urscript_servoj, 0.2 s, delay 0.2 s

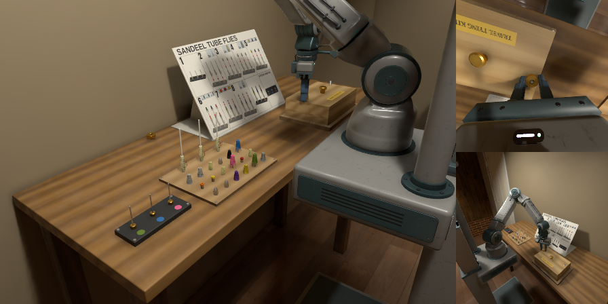R joints -19 48 -72 128 61 53 68, 364 -235 91, 0 -1 -100, -33 94 -1, 26. Torso joints 561. Base. Camera -131 835 480, 54 -71 -46, -80 -60 -3
servoj([-0.3356, 0.8361, -1.2617, 2.2396, 1.0662, 0.9256, 1.1898])
rq_move(194)
set_torso([0.561])
set_base([0.000, 0.000, 0.0000])

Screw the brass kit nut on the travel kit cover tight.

servoj([-0.3755, 0.9558, -1.3528, 2.2399, 1.1640, 1.0406, 1.8453])
rq_move(255)
set_base([0.000, 0.000, 0.0002])
